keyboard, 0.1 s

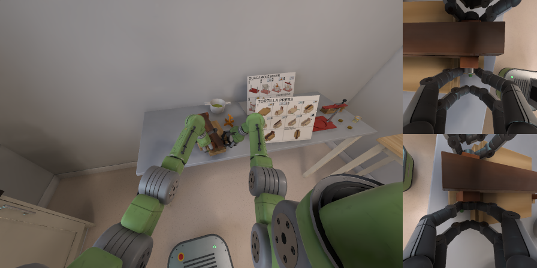R 158 661 543, -42 88 24, -31 -38 87, 20, tips 18 -19 146, 18 18 144, -18 5 140, -18 -5 140. L 37 662 498, 27 95 16, 34 7 -94, 19, tips 18 16 147, 18 -19 146, -18 -6 143, -18 6 143. Base. Camera 730, 0 74 68, 100 0 0

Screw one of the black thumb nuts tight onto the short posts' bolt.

R> w1 k5 l2 x16 thumb 0 -2 2 index 0 2 3 middle 0 3 3 ring 0 -3 3 L> x15
